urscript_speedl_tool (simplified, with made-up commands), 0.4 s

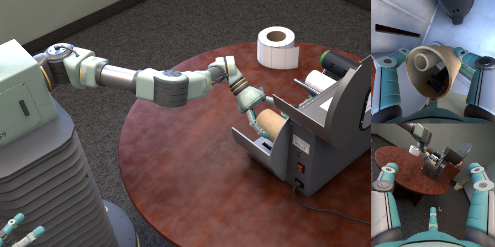R -409 839 543, 72 7 69, 69 1 -72, 142, tips 0 -82 147, 71 41 147, -71 41 147. L 162 1045 1035, 54 58 -61, 83 -48 29, 83, tips 0 54 146, 39 -21 146, -43 -24 146. Camera 1185, -7 69 72, 99 10 0

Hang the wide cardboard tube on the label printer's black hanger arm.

right: speedl(in_tool([0.000, 0.000, 0.000, 0.00, 0.00, 0.00]), a=5)
right: rq_move(0)
right: set_thumb([0.000, 0.000, 0.000])
right: set_index([0.000, 0.000, 0.000])
right: set_middle([0.000, 0.000, 0.000])
left: speedl(in_tool([0.007, -0.005, 0.026, 0.00, 0.00, 0.00]), a=5)
left: rq_move(133)
left: set_thumb([0.000, 0.000, 0.000])
left: set_index([0.000, 0.000, 0.000])
left: set_middle([0.000, 0.000, 0.000])
